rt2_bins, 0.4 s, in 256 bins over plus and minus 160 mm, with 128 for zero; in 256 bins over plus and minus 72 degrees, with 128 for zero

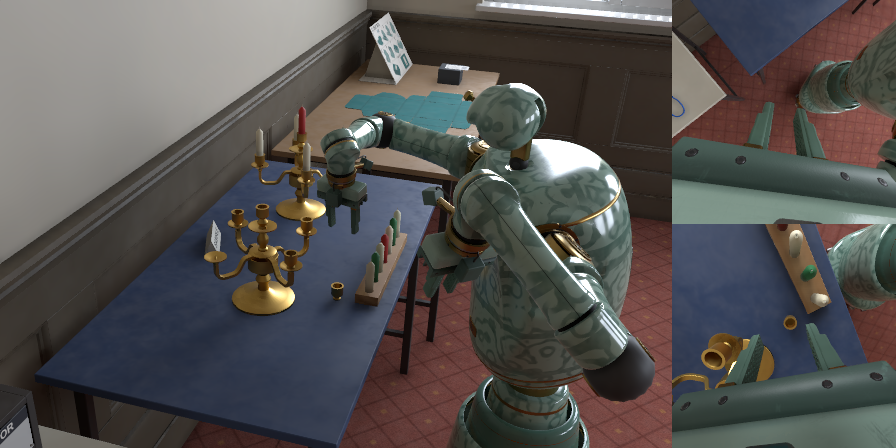R 436 -233 198, -8 -13 -99, -81 58 -1, 54. L 334 352 383, 14 -41 -90, -94 -34 1, 26. Base. Camera 585 1329 985, -7 -89 -45, -100 7 3

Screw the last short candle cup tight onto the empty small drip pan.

0 128 152 58 135 123 141 130 128 128 128 128 128 128 195 128 128 128
